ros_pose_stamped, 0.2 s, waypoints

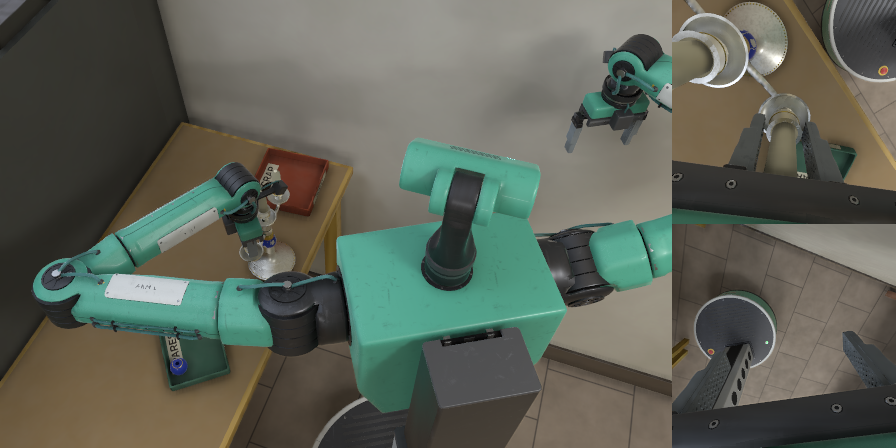R 354 -415 1231, 0 0 -100, 0 -100 0, 110. L 397 316 996, 0 0 -100, -98 -21 0, 37. Base. Camera -460 257 2207, 58 -9 -81, -17 -98 -1
right_pose: {position: {x: 0.3537, y: -0.4153, z: 1.2312}, orientation: {x: -1.000, y: 0.000, z: 0.001, w: 0.001}}
right_gripper: {position: 0.1100}
left_pose: {position: {x: 0.3967, y: 0.3157, z: 0.9963}, orientation: {x: -0.777, y: 0.629, z: -0.001, w: 0.002}}
left_gripper: {position: 0.0367}
base: {forward: 0.0000, left: 0.0000, turn_left: 0.000}

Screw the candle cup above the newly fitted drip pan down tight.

right_pose: {position: {x: 0.3535, y: -0.4150, z: 1.2314}, orientation: {x: -1.000, y: 0.000, z: 0.000, w: 0.000}}
left_pose: {position: {x: 0.3967, y: 0.3159, z: 0.9959}, orientation: {x: -0.906, y: 0.423, z: -0.001, w: -0.002}}
base: {forward: 0.0003, left: 0.0000, turn_left: -0.001}
